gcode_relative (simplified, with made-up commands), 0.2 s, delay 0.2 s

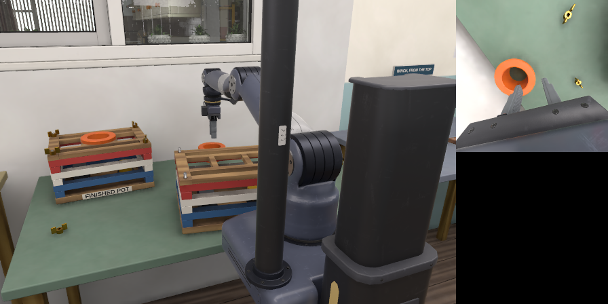R 744 0 133, -1 1 -100, -98 19 1, 42. Base. Camera -546 417 549, 88 -33 -34, -35 -94 0

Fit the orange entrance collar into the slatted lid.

G91 G1 X0.0 Y0.2 Z-19.8
